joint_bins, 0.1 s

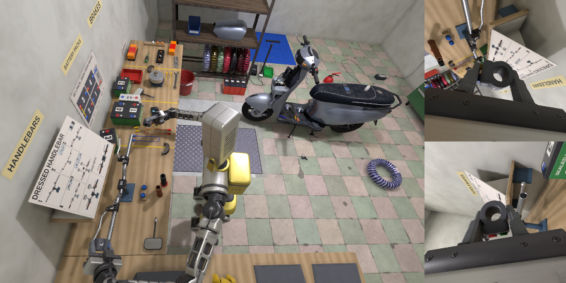R joints -1 53 -1 79 -14 56 -33, 491 -376 211, 70 67 24, 32 0 -95, 41. L joints 71 75 -37 82 -60 83 87, 485 379 415, 49 -67 -56, 76 1 65, 53. Torso joints 460. Base. Camera 166 480 1353, -8 -55 -83, -99 -3 12

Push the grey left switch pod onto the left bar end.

128 128 128 128 128 128 128 3 128 128 128 129 128 128 128 100 128 128 128 132
